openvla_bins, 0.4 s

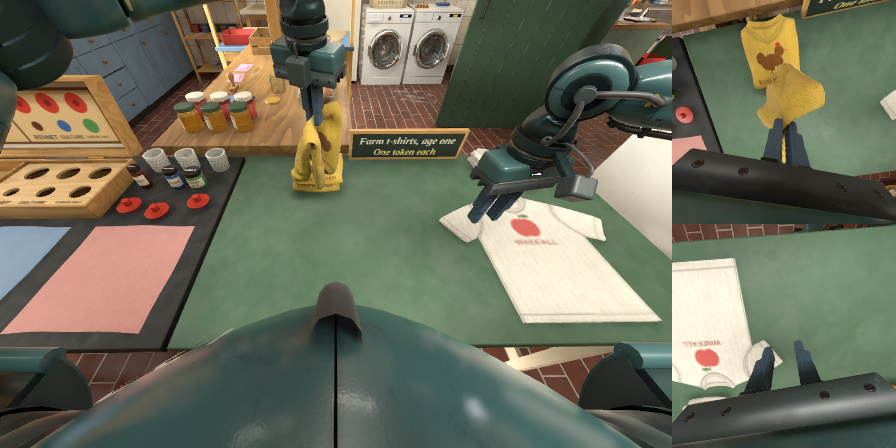R 267 -18 402, -1 64 77, -98 13 -12, 28. L -43 -213 446, 2 53 84, 92 32 -22, 6. Base. Head 0 50. Camera 456, 0 -64 -77

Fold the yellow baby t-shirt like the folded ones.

128 128 128 128 128 128 66 127 121 132 137 99 82 14 128 128 128 128 128
